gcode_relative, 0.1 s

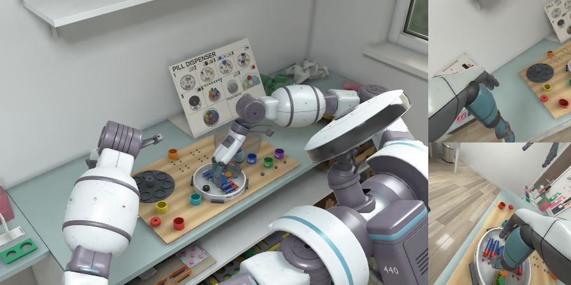R 638 -46 61, 0 0 -100, 2 100 0, 33, tips 22 21 153, 22 95 155, 9 54 93. L 613 383 288, 0 0 -100, -100 0 0, 119, tips 22 14 152, 30 -130 154, 6 -130 154. Base. Camera -297 808 1147, 61 -52 -59, -65 -76 0

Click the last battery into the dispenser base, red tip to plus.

T1 G91 G1 X0.3 Y-3.2 Z0.0 A0.0 B0.0 C0.0 S21.6
T1 M100 (thumb) 0.0 3.8 0.0
T1 M100 (index) 0.5 -3.2 0.0
